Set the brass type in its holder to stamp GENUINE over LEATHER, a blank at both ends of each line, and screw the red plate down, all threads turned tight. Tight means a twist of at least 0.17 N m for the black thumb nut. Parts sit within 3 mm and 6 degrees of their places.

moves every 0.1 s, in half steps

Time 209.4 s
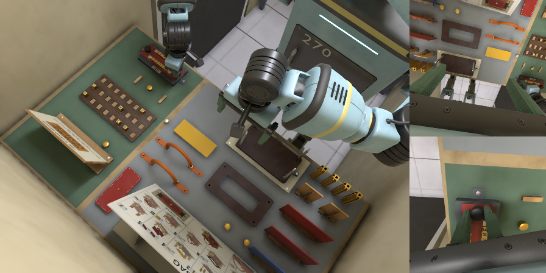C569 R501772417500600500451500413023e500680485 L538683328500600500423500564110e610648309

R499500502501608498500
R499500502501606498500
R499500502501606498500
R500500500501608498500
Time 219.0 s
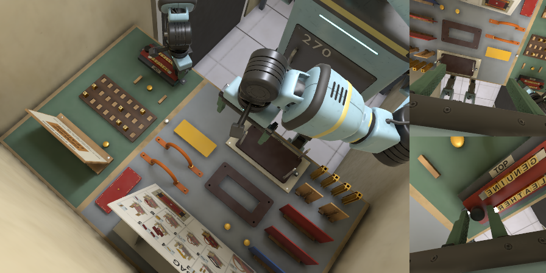C569 R501772417500600500448500585033e501680485 L538683328500600500423500564110e610648309

R500498500500394500500
R499500502500394500500
R498500501499394502500
R498500499499394502500e497494495
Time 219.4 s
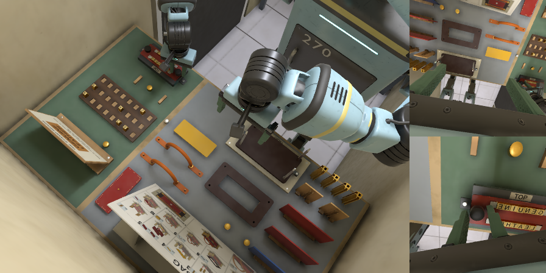C569 R501772418500600500402500521033e501680486 L538683328500600500423500564110e610648309

R500500500501394502500
R499498498499392502500
R500500500500392500500
R500500500500394500500
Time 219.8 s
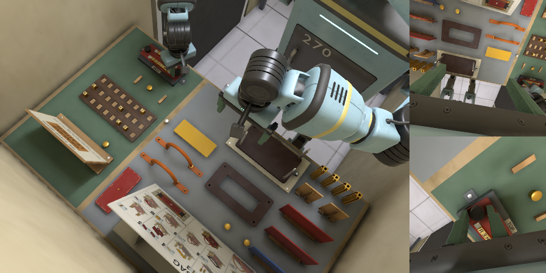C569 R501772417500600500418500443033e501679485 L538683328500600500423500564110e610648309

R500500500501394502500
R498500499499392502500
R501500498500392500500
R500500500499394502500
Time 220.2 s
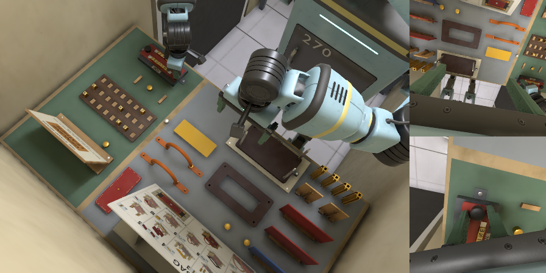C569 R501772417500600500485500401033e501680485 L538683328500600500423500564110e610648309

R500500500499394502500
R500500500499394502500
R501500498500392500500e497494497
R501500498500394500500
